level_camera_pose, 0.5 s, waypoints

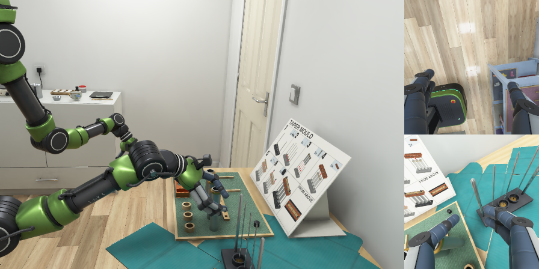R 74 427 702, 76 64 -8, -25 18 -95, 44, tips 0 -31 146, 12 30 147, -12 30 147. L -322 658 1366, 1 100 1, 99 -1 -12, 126, tips 0 75 145, 12 -74 147, -12 -74 147. Base. Camera 1407, 2 33 95, 100 -5 0
R519607426576564492475518405044t500500500i500500500m500500500 L419665592501600501599499488126t500500500i500500500m500500500 B500500500

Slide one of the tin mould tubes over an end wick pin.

R517603440527596492443510419044
